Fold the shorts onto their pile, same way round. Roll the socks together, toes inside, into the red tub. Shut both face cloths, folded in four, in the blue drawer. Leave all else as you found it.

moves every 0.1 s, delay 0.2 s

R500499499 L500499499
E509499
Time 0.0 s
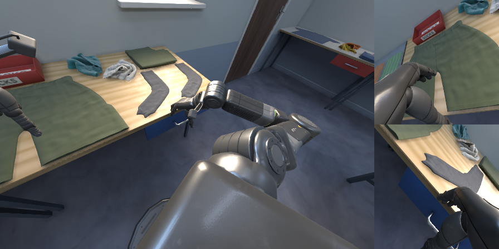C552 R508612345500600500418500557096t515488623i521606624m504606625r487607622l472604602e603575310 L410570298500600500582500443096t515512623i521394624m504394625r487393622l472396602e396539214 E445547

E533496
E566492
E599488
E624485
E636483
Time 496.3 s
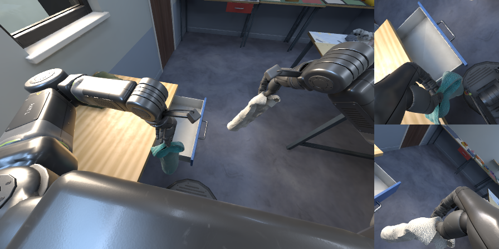C558 R570583336500599510503490599000t505541622i518553625m504559627r487551622l472550609e625570262 L482605296489588453479452415000t517455622i516440626m504444625r487450622l472447609e407562318 E511557

hold
L499502499
L499507499501500499500
L499512499502500499500
L499516499
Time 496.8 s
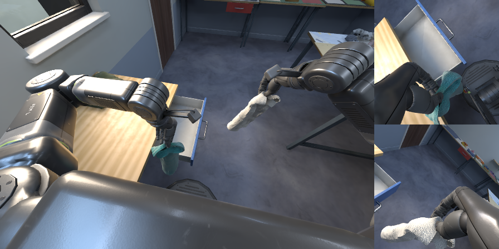C558 R570583336500599510503490599000t505541622i518553625m504559627r487551622l472550609e626570262 L482606296488587452480450416000t517455622i516440626m504444625r487450622l472447609e407563318 E511557

L500519499502500500500
L500521499503500500500
L500522499503500499500
L499523498502500499500
L499522499502500499500
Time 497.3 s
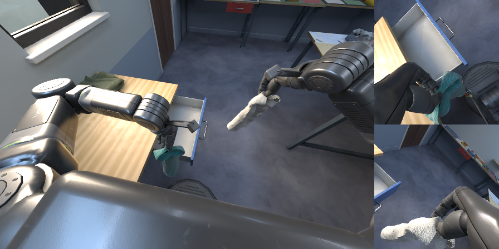C558 R570583336500599510503490599000t505541622i518553625m504559627r487551622l472550609e626570262 L483616296489589455479454414000t517455622i516440626m504444625r487450622l472447609e407568316 E511557

L499521499502500499500
L499517499502500500500
L499513499503500500500
L500509502505500499500
L501507505507501498500
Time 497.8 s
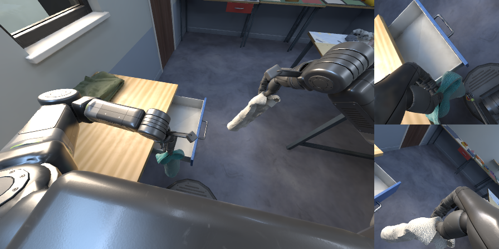C558 R570583336500599510503490599000t505541622i518553625m504559627r487551622l472550609e626570262 L482626295489590458479457412000t517455622i516440626m504444625r487450622l472447609e405575313 E511557

L501504509508502497500
L502503513508502497500
L502503517508501498500
L503503520508501498500e497496500
L503503522508501498500
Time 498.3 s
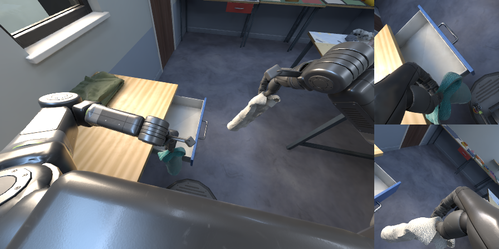C558 R570583336500599511503489599000t505541622i518553625m504559627r487551622l472550609e626570262 L483630301492595470475469408000t517455622i516440626m504444625r487450622l472447609e404576312 E511557

L502502522509501498500
L502503520508502497500
L502504519508502497500
L501506517508501498500
L501507515507500498500
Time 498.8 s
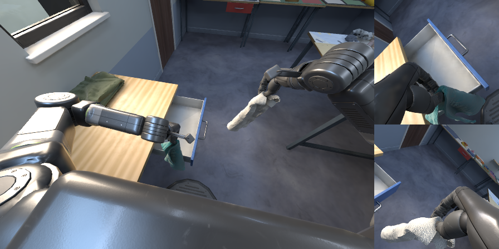C558 R570583336500599510503490599000t505541622i518553625m504559627r487551622l472550609e626570262 L485632312495599483472483406000t517455622i516440626m504444625r487450622l472447609e402576311 E511557

L502507514506499498500
L502508513506499498500
L501509513507499498500
L501510513507499498500
L500511513506499498500
